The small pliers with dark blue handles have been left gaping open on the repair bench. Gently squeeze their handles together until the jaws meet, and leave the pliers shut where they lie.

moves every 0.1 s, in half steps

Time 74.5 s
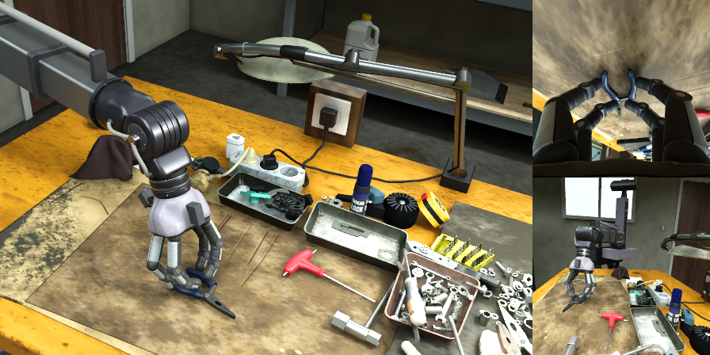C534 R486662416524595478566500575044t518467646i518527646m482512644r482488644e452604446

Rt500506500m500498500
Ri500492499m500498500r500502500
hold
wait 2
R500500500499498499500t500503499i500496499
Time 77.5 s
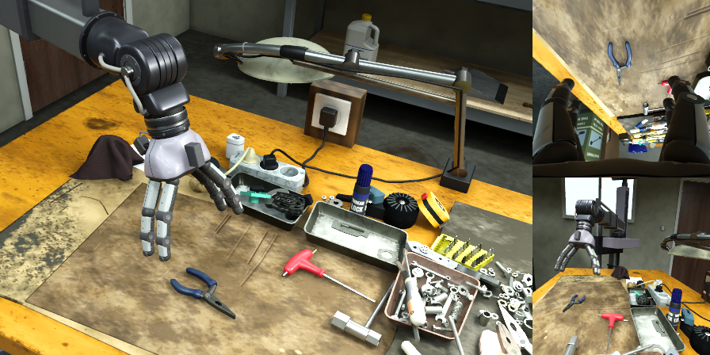C534 R486637416526594477566500575126t518425647i518574647m482574647r482426647e451579446

hold
hold
hold
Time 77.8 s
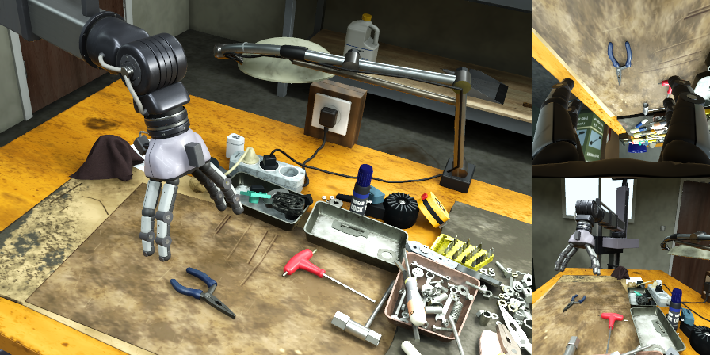C534 R486637416526594477566500575126t518425647i518574647m482574647r482426647e451579446

done
